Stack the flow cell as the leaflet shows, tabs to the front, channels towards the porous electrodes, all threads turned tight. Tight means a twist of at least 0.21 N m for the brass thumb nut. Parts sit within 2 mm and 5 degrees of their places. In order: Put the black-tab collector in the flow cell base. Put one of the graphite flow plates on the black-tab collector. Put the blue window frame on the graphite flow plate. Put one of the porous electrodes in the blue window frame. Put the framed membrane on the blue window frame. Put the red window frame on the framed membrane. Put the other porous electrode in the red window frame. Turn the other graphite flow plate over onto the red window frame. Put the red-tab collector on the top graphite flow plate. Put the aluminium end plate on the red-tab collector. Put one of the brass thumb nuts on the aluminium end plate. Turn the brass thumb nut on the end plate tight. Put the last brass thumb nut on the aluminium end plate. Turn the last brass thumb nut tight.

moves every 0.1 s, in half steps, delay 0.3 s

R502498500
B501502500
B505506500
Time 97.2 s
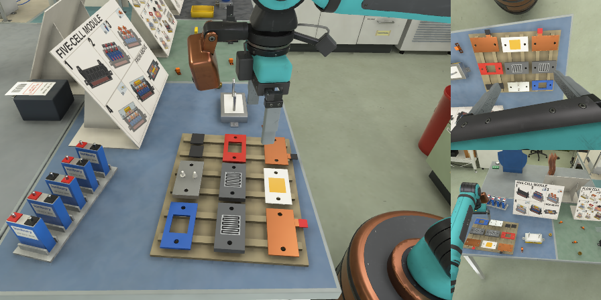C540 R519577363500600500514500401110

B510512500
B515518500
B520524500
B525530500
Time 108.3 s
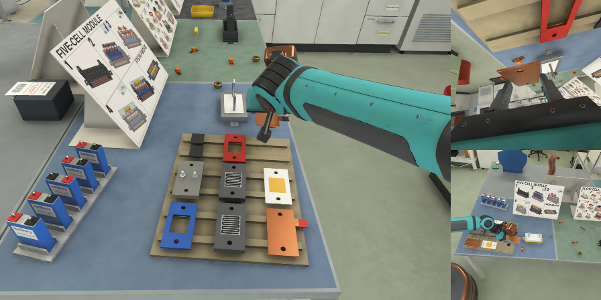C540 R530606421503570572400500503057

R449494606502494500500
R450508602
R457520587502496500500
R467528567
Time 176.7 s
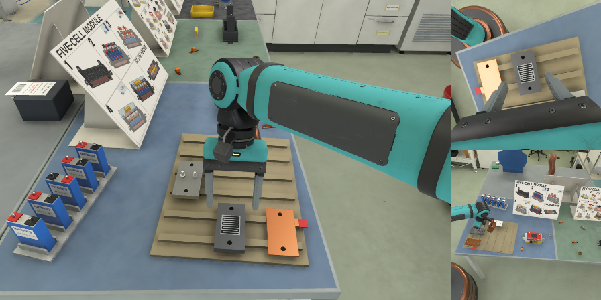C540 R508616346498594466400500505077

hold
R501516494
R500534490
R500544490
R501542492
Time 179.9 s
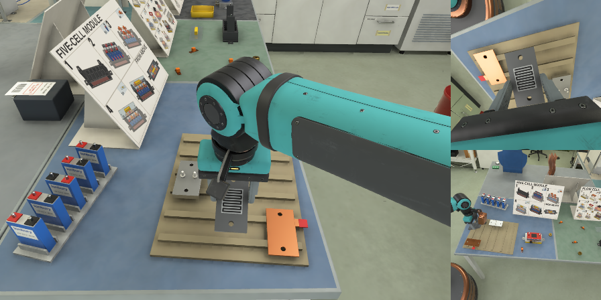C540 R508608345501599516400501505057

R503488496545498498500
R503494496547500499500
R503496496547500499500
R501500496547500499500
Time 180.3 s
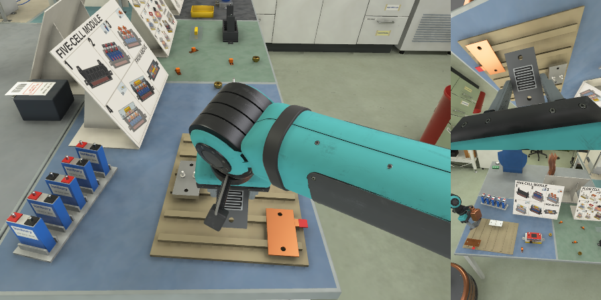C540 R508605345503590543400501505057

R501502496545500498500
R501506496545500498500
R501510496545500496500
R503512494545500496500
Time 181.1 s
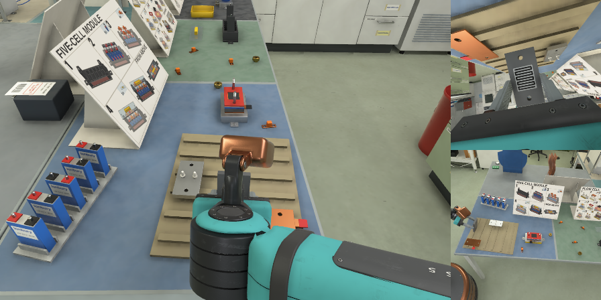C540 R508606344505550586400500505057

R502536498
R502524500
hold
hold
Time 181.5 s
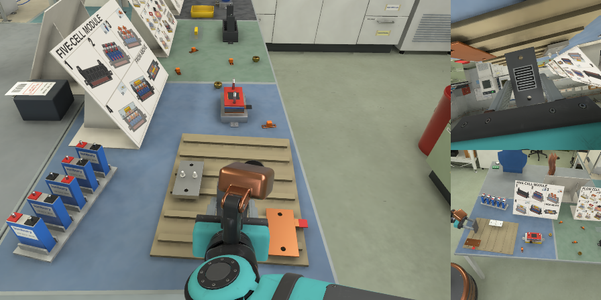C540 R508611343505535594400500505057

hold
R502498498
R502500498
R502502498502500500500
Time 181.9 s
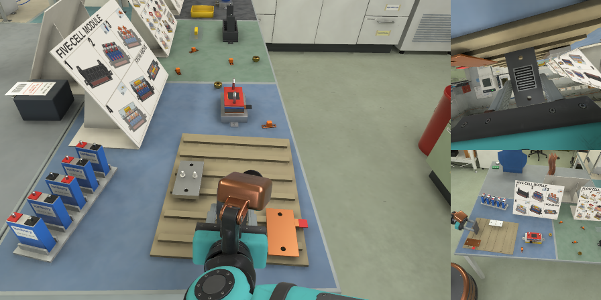C540 R508614343505535594400501505057

R502506500
R502508500
R502510500
R502508498
hold
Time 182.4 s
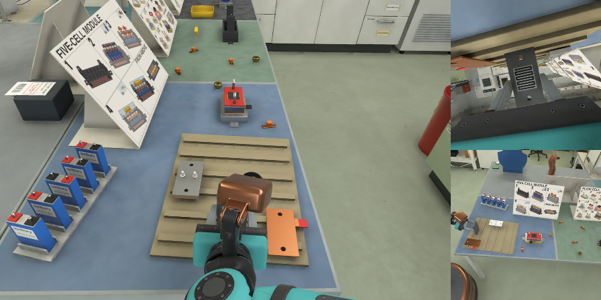C540 R508615343505534594400501505057

R502498500
R502498500
hold
hold
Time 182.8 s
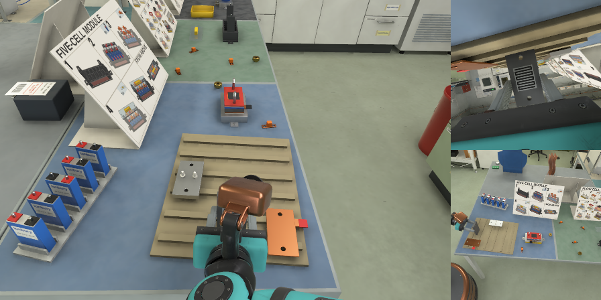C540 R508616343505533594400500505057

hold
hold
R502498498500500500515
hold
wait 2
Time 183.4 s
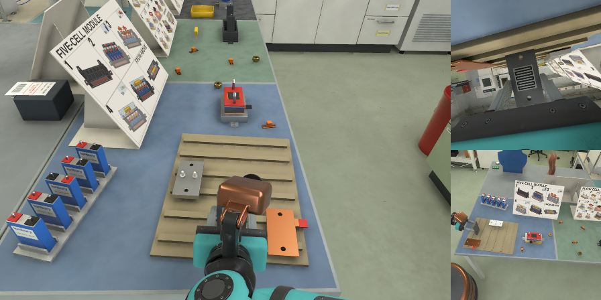C540 R508616343505534594400500505058

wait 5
R502500500
hold
hold
hold
R502498500494500501500
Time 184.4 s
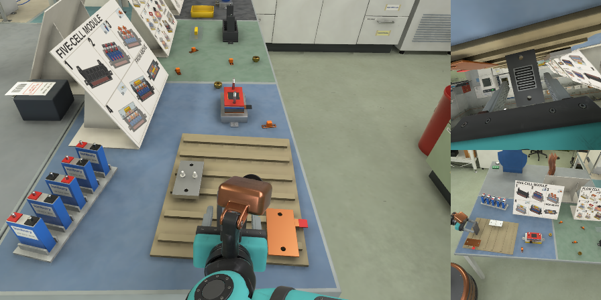C540 R508616343505534594400500505072

R502498500485500501500
R502498500473500501500
R502500500465500501500
R502500500459500502500
R502500502456500504500
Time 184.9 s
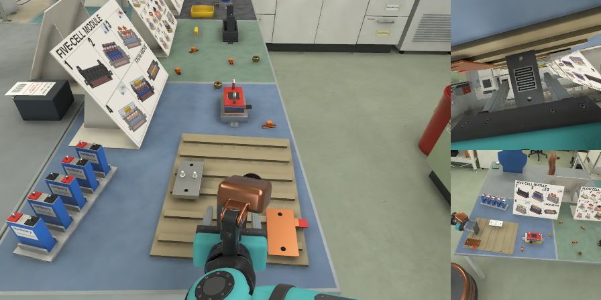C540 R508616343505539592400501505072

R502500500455500504500
R500500500455500504500
R502500500453500503500
R502500500453500503500
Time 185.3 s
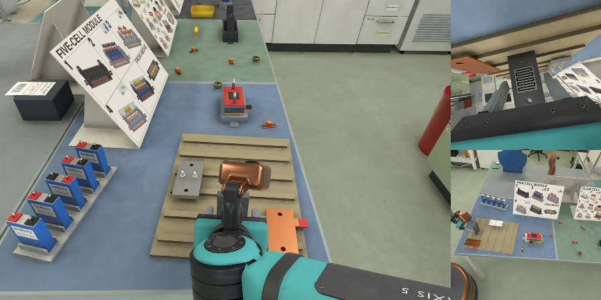C540 R508617344505560580400501505072

R502500500453500503500
R502500500453500503500
R502500500453500503500
R502498500453500503500
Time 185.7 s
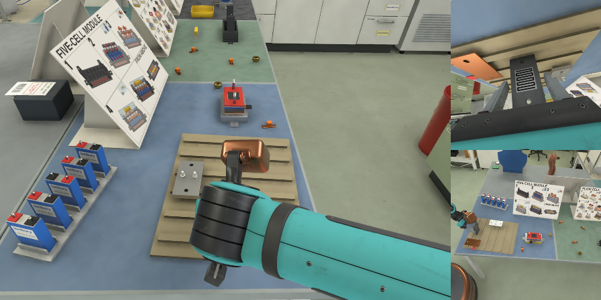C540 R509617344504580560400501505072

R502498500455500504500
R502498500455500504500
R502500500455500504500
R502498500453500501500
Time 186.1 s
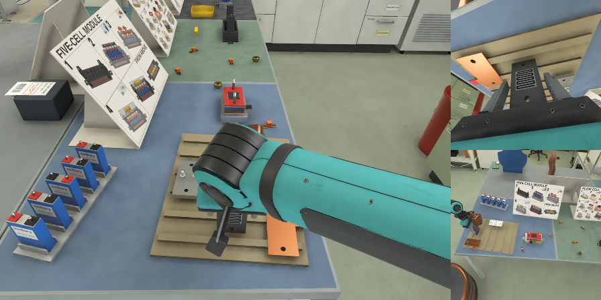C540 R508618344502594534400500505072

R502498498453500501500
R502498498453500501500
R502498498453500503500
R502496498453500503500
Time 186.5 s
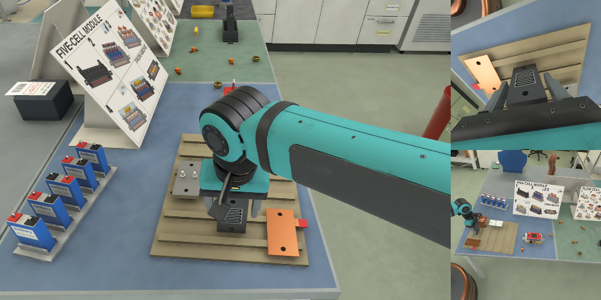C540 R508618344500600507400500505072

R502496498453502503500
R502496498453502501500
R502498498453500501500
R502496500453500501500
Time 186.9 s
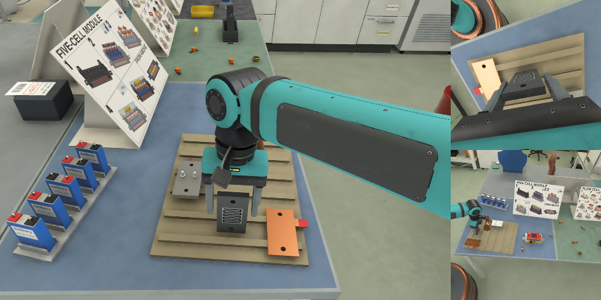C540 R508617344499598478400500505072

R502496500457500502500
R502496500463500503500
R502496498471500503500
R502498498479500502500
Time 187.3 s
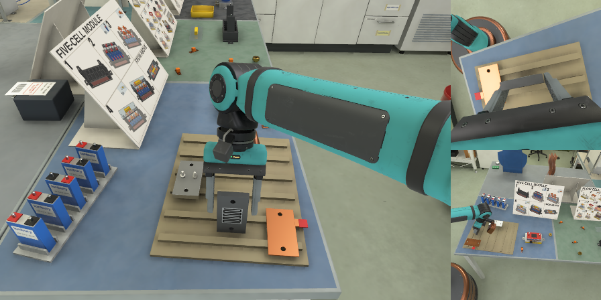C540 R508617344498588452400500505072

R502496498488500500500
hold
R502498498
R502498498500500500473
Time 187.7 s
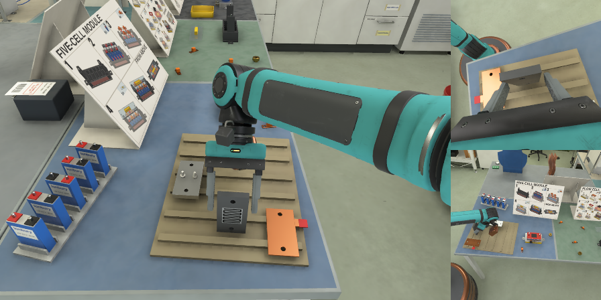C540 R508617345497578438400500505072

hold
hold
R502498498
hold
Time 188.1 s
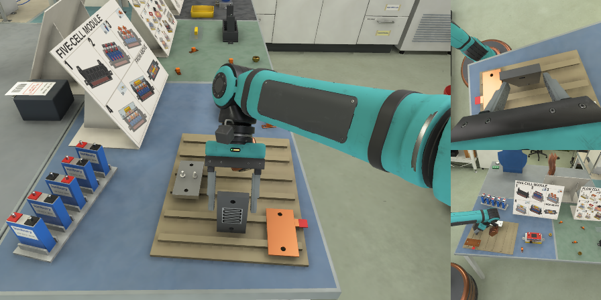C540 R508617344497577437400500505057

hold
R502480500
R503460507504500501500
R503440527512500500500
R504434552522500500500
R505438580533498498500
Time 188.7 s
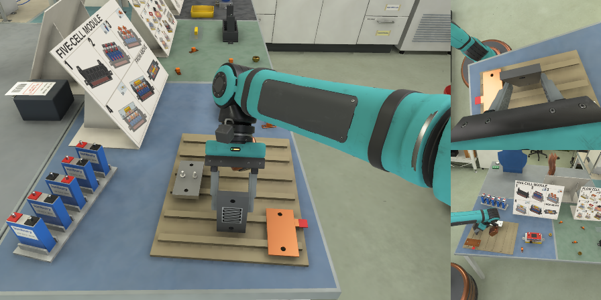C540 R508616345497577437400500505057

R506446599539498497500
R506450609543498498500
R507452613545500498500
R506454617547498499500
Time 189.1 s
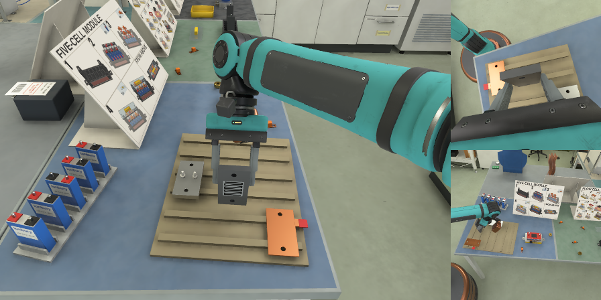C540 R509604357498587451400500505057

R504458619547498497500
R503462623547498497500
R502466627547500499500
R502468629547500499500
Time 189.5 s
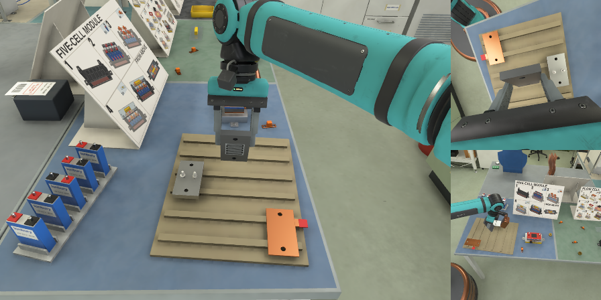C540 R509597378499597476400500504057

R501472633547500499500
R499478632547498499500
R499482632547498499500
R500490626549498499500
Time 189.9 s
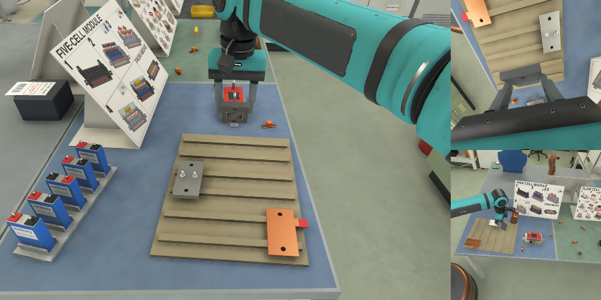C540 R509592400500600503400500504057

R503496623549498499500
R505504615549498499500
R506512609547498499500
R505522601547496499500
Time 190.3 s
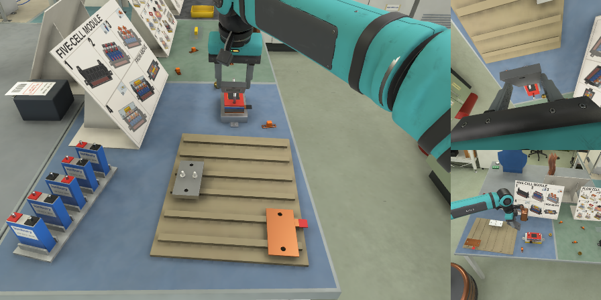C540 R509590423501595531400500503057

R509528593547494499500
R510536585547494501500
R511540580547494501500
R508546567540496502500
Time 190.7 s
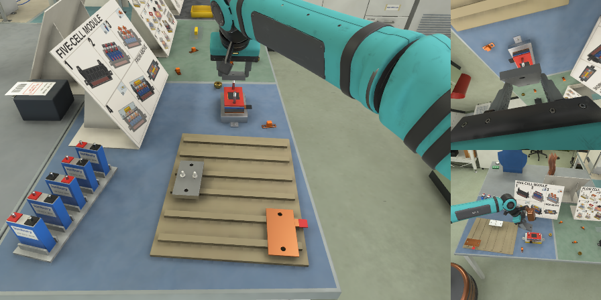C540 R510593442501583555400501501057

R506548552533496500500
R504546531520496502500
R503542515512498500500
R503526505
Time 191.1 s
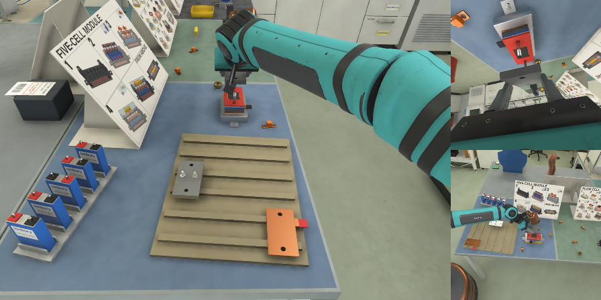C540 R511601454499567574400500498057

hold
R502500498
hold
hold
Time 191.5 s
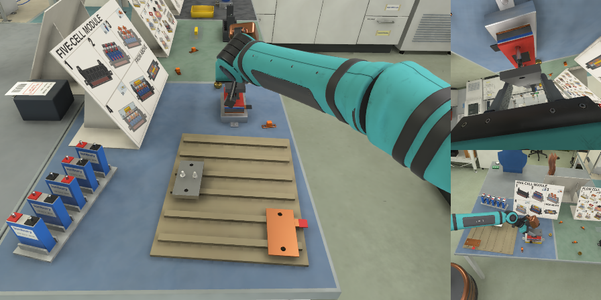C540 R511607457498563577400500498057

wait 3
R502500498
R502504498
R502508498
R502508498
R502510498
R502510498
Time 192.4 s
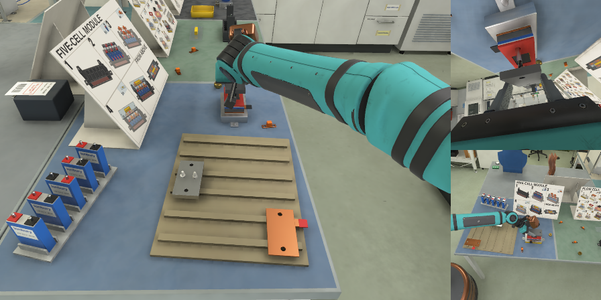C540 R511608457498563577400500498057

R502510498
R502508498
R502508498
R502510498
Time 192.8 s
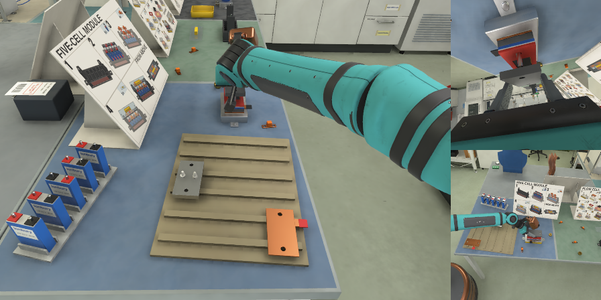C540 R511611457498563577400500498057

R502510498
R503510496
R503510496
R502510498
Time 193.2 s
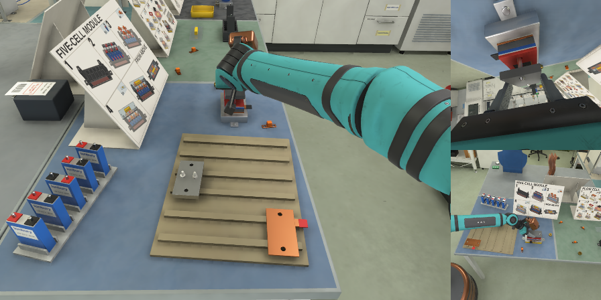C540 R511613457498563577400500498057

R500510498
R500510498
R502510498
hold
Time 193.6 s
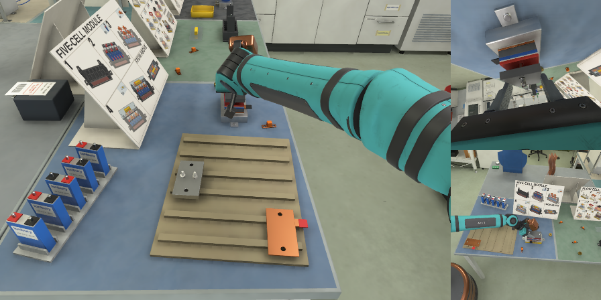C540 R511615457498563577400500498057

hold
hold
R502498498500500500511
hold
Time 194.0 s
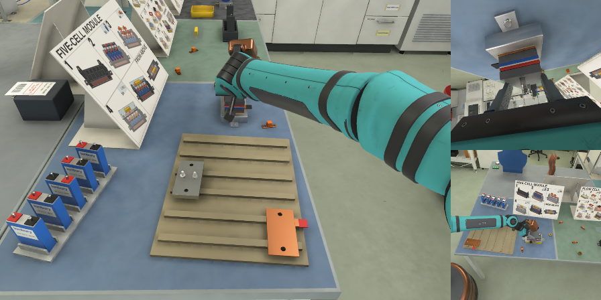C540 R511617457498563577400500498057

hold
hold
hold
hold
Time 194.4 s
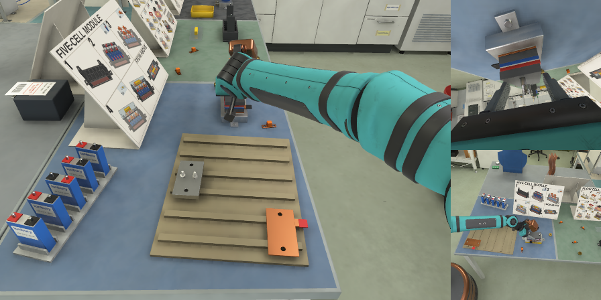C540 R511618457498563577400500498068

R501478496
R501458492
R508440471
R512436445500500500503
R519446412498502500500
R521456390496502499503
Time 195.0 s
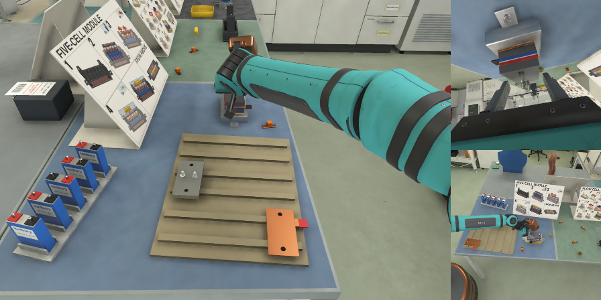C540 R511612456498563577400500498068

R524468376496502501500
R526470373496502501500
R527474371496502501500
R527478369494502499500
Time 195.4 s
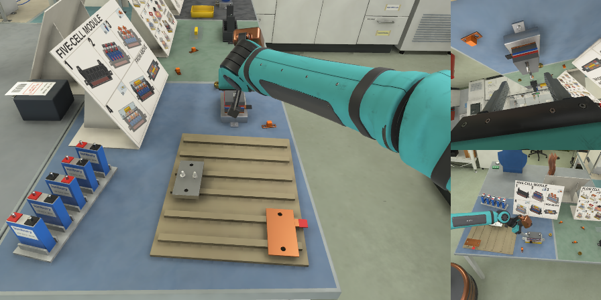C540 R514604438499564576400500498073

R525484368
R527488369496504499503
R525494368496504501500
R527498367494504501500
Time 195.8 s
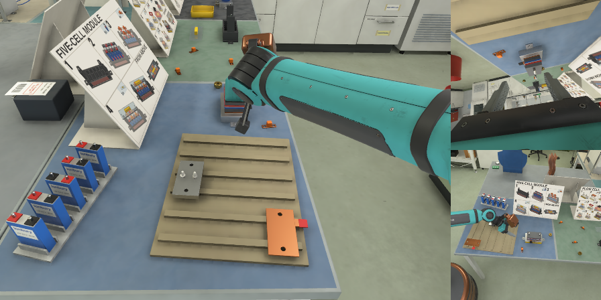C540 R519601416500566575400500500073

R525502366
R527506369494502499500
R525512368
R525518370494502501500
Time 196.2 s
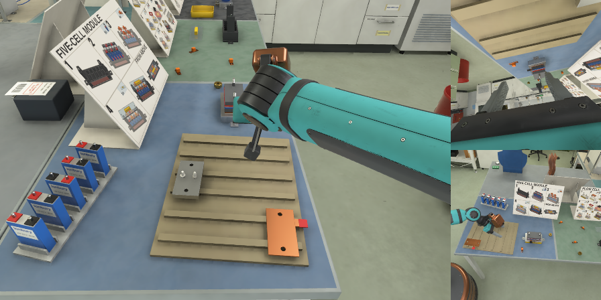C540 R523600396501567574400500502076

R525522368
R525526370494504501500
R525530370
R526534375494504499500
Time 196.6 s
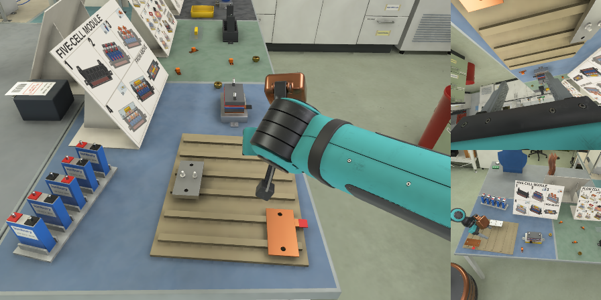C540 R528603370502569572400500503076

R524538386
R520542404496502501500
R513544441
R509540475496500501500
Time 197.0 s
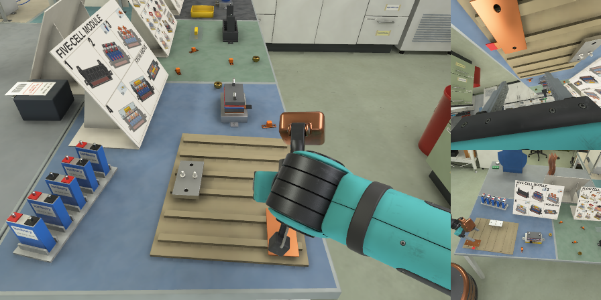C540 R532609348504570571400500505076

R504526499
hold
hold
hold
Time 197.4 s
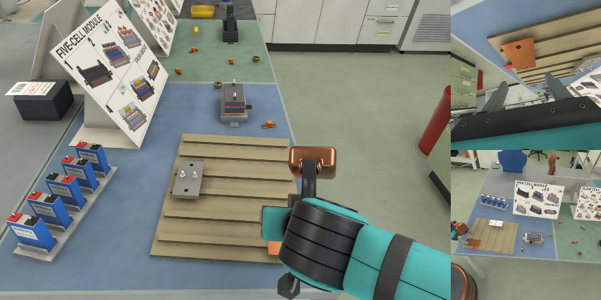C540 R534616341503572570400500505076

R500516508
R501534515
R501546516
R500544512
R501540506
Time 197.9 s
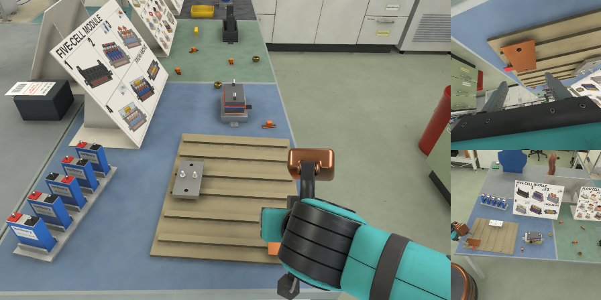C540 R534618341503572569400500505076

R500534502
R502522500
hold
hold
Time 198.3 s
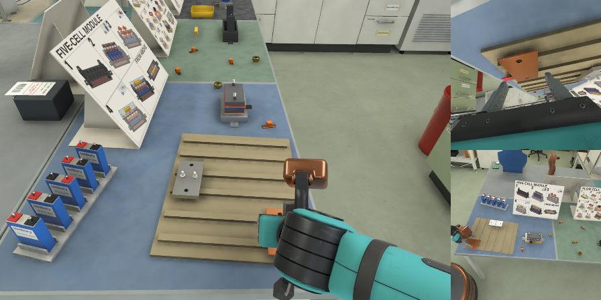C540 R533626344503572569400500505076

hold
R502496500
R502496500500502500469
hold
hold
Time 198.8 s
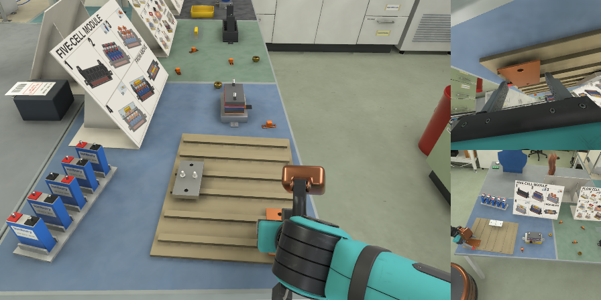C540 R534628344503572569400500505076

hold
hold
hold
R502478502
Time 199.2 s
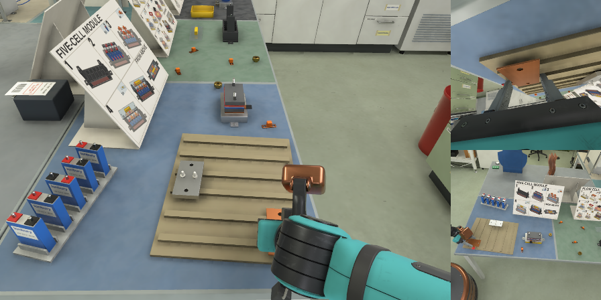C540 R534628344504572569400500506057

R501458506
R497440528500498500500
R491440555502498500500
R483450590
R478460614502498500500
R478468628
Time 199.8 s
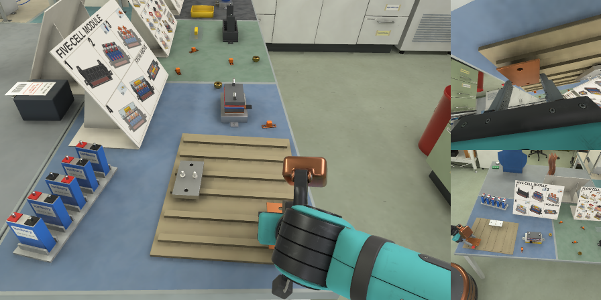C540 R533621346504572569400500505057

R479468632504498499500
R479468632504498499500
R477468632
R477464630504498501500
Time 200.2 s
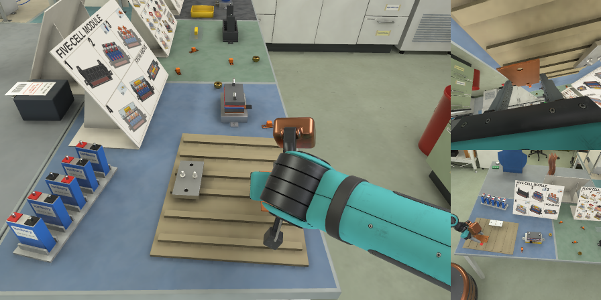C540 R529614366503572569400500504057

R478462628504496501500
R480454626
R482450625502496500500
R483442623500496500500
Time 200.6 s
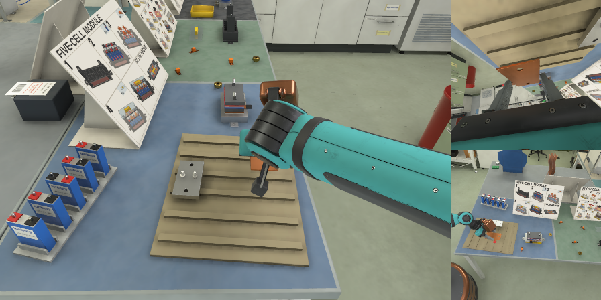C540 R525610386502571570400501503057

R485440619
R485446621500496500500
R482462625
R478484628500496500500
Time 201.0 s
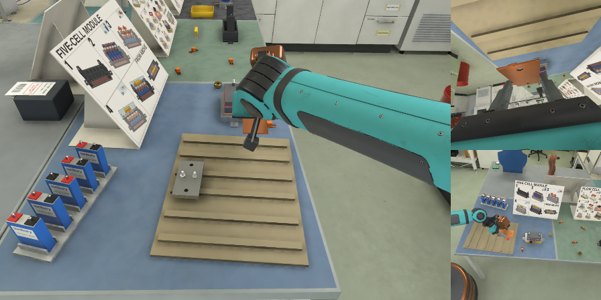C540 R521601411500571570400500500057

R474502627
R474520625
R473532619
R476540603
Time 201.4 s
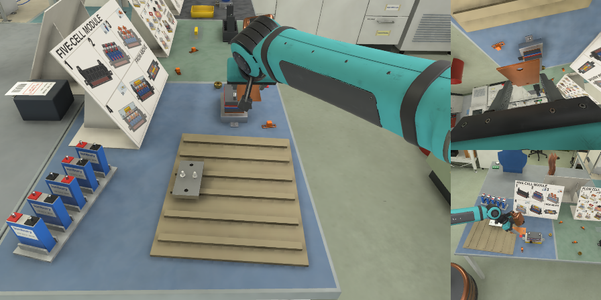C540 R517595433499572569400501498057

R482542582502498500500
R490540551
R496536524
R499524506
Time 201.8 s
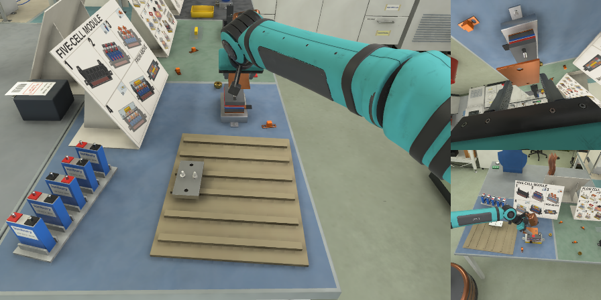C540 R512602454499572569400501498057

hold
hold
hold
hold
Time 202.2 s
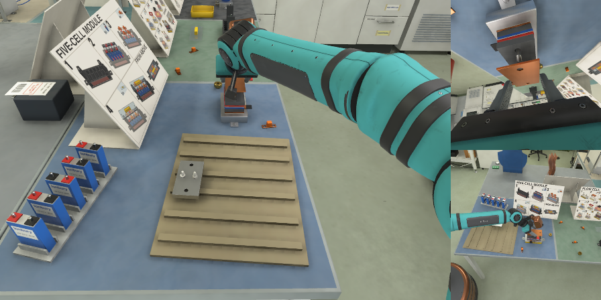C540 R511608459498572570400501497057

hold
hold
R503494496
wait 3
R500498498
R500502498
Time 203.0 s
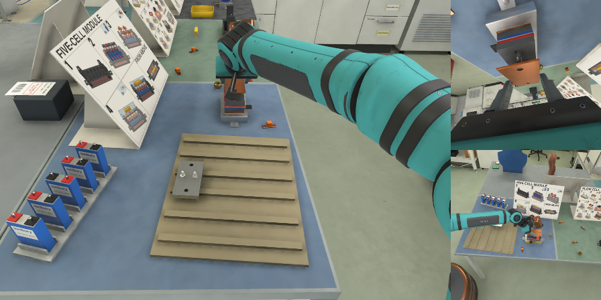C540 R511608459498572570400501497057

R500506498
R502508498
R503508496
R503508496
R503508496
